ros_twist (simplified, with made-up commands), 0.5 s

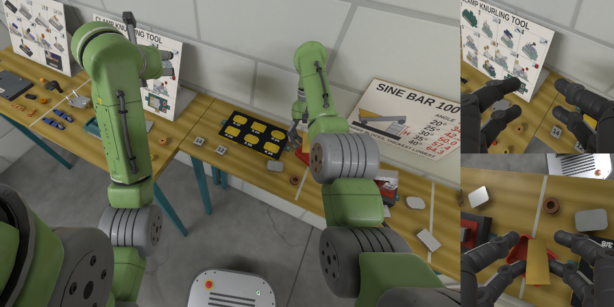R 558 -174 122, -38 -20 -90, 10 96 -25, 38, tips 19 -27 147, 18 27 147, -18 18 145, -18 -18 145. L 574 276 350, 76 16 -63, 21 -98 0, 37, tips 18 26 147, 18 -27 146, -18 -26 147, -18 27 147. Base. Camera 104 10 722, 53 7 -84, 14 -99 0

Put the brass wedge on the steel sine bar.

right_twist: {linear: {x: -0.008, y: -0.150, z: 0.028}, angular: {x: -0.32, y: 0.56, z: 0.96}}
right_gripper: {position: 0.038}
right_thumb: {thumb_x: 0.000, thumb_y: 0.000, thumb_z: 0.000}
right_index: {index_x: 0.000, index_y: 0.000, index_z: 0.000}
right_middle: {middle_x: 0.000, middle_y: 0.000, middle_z: 0.000}
right_ring: {ring_x: 0.000, ring_y: 0.000, ring_z: 0.000}
left_twist: {linear: {x: 0.000, y: 0.000, z: 0.000}, angular: {x: 0.00, y: 0.00, z: 0.00}}
left_gripper: {position: 0.037}
left_thumb: {thumb_x: 0.000, thumb_y: 0.000, thumb_z: 0.000}
left_index: {index_x: 0.000, index_y: 0.000, index_z: 0.000}
left_middle: {middle_x: 0.000, middle_y: 0.000, middle_z: 0.000}
left_ring: {ring_x: 0.000, ring_y: 0.000, ring_z: 0.000}
cmd_vel: {linear: {x: 0.000, y: 0.000}, angular: {z: 0.000}}
